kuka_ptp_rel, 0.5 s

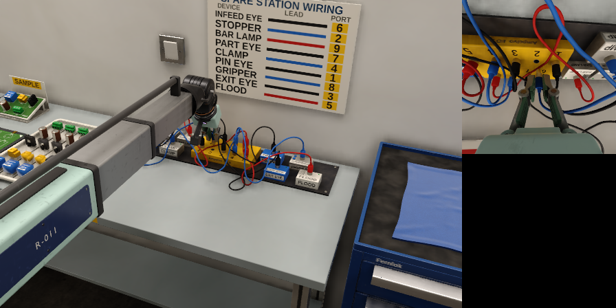R joints -3 87 182 182 2 -57 -5, 985 50 73, 50 5 -86, -12 99 -1, 13. Torso joints 684. Base. Camera -130 -475 753, 79 33 -52, 39 -92 1

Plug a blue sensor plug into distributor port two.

PTP_REL {A1 0.25, A2 0.19, A3 -10.2, A4 -10.1, A5 0.14, A6 -0.18, A7 -0.29}
GRIP(0.0)
